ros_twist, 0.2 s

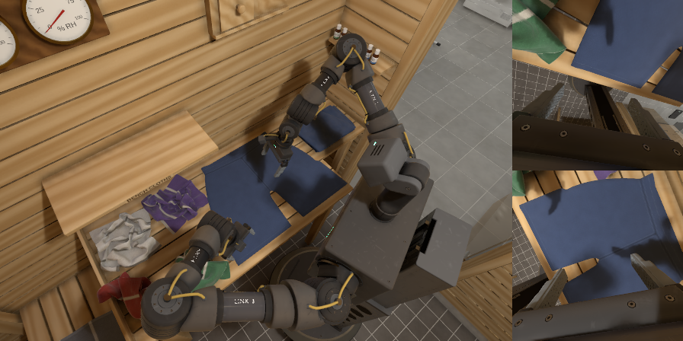R 453 -118 227, 17 25 -95, 85 -52 2, 105. L 371 202 160, -17 -25 -95, -11 -96 27, 105. Base. Camera 161 459 1189, 28 -45 -85, -83 -56 2

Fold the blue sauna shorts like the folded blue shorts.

right_twist: {linear: {x: 0.047, y: -0.014, z: -0.112}, angular: {x: 0.14, y: -0.14, z: -0.49}}
right_gripper: {position: 0.102}
left_twist: {linear: {x: 0.026, y: 0.002, z: -0.043}, angular: {x: 0.09, y: -0.42, z: -0.49}}
left_gripper: {position: 0.102}
cmd_vel: {linear: {x: 0.000, y: 0.000}, angular: {z: 0.00}}
